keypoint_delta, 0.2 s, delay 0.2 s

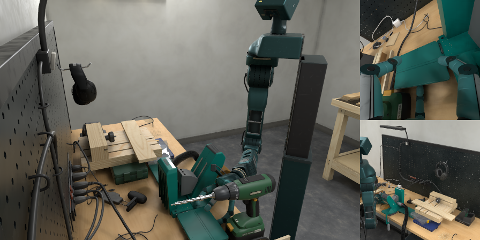R 101 647 744, -68 54 -50, 13 76 64, 90, tips 0 -53 153, 46 26 153, -48 27 152. Camera 1618, 0 38 93, 100 0 0

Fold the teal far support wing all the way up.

R495500497500501503496494499t500500500i500500500m503498500
